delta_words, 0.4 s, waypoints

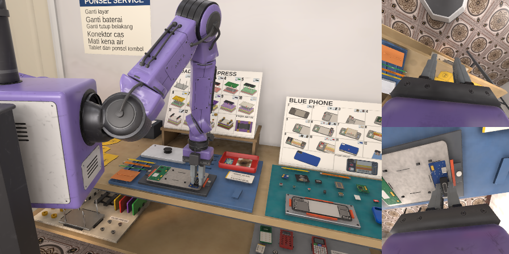R 29 482 856, 0 100 0, 95 0 -33, 16. L -452 386 852, 0 100 0, -100 0 2, 40. Camera 527, 0 32 95, 100 -1 0

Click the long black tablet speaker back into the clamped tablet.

R left 1 down 11 tipaway 0 close 16 L right 0 tipaway 1
